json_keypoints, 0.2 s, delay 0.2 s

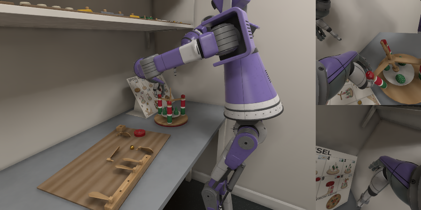R 490 -285 291, 27 -32 -91, 58 -70 42, 96, tips 15 -12 123, 21 106 124, 4 106 125, -13 107 122. L 472 -45 157, 0 -2 -100, 32 95 -2, 26, tips 15 -26 125, 24 -67 125, 7 -67 125, -10 -43 56. Base. Camera -171 945 501, 52 -79 -33, -84 -54 -4
{"right": {"points": [458.3, -246.4, 399.6, 456.7, -244.9, 266.4, 524.2, -325.7, 315.2], "thumb": [15.0, -12.1, 123.0], "index": [21.1, 105.7, 124.2], "middle": [4.0, 106.3, 125.3], "ring": [-12.5, 106.7, 121.6]}, "left": {"points": [471.3, -42.4, 277.1, 479.1, -23.0, 156.8, 464.5, -66.3, 157.5], "thumb": [14.5, -26.1, 124.5], "index": [24.3, -66.7, 125.4], "middle": [6.6, -66.9, 125.4], "ring": [-9.9, -42.9, 55.7]}, "base": [0.0, 0.0, 0.000]}

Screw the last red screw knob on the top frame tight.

{"right": {"points": [457.9, -245.8, 400.1, 456.4, -244.5, 266.9, 523.8, -325.3, 315.8], "thumb": [14.9, -12.0, 123.1], "index": [21.1, 105.6, 124.2], "ring": [-12.6, 106.7, 121.6]}, "left": {"points": [470.7, -41.1, 277.6, 461.5, -20.3, 157.1, 479.1, -67.7, 158.2], "thumb": [14.6, -23.1, 124.5], "index": [24.2, -69.0, 125.3], "middle": [6.6, -69.3, 125.3], "ring": [-9.9, -39.9, 61.7]}, "base": [-0.1, 0.2, 0.000]}
